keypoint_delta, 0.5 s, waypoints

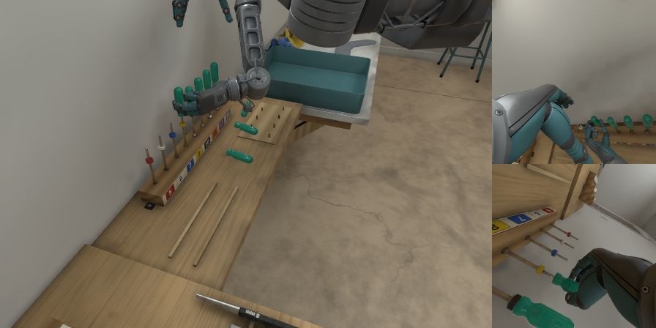R -184 472 820, -93 13 34, -34 -1 -94, 20, tips 15 30 124, 24 65 126, 6 65 125, -10 43 56. L -98 246 824, 0 100 0, 99 0 14, 96, tips 15 12 123, 21 -106 124, 4 -106 125, -13 -107 122. Base. Camera 667, 0 65 76, 100 0 0

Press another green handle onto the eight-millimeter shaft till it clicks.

R499511500494499485505499516t504538482i497479492m499481490r500500500 L500500500 B500500500
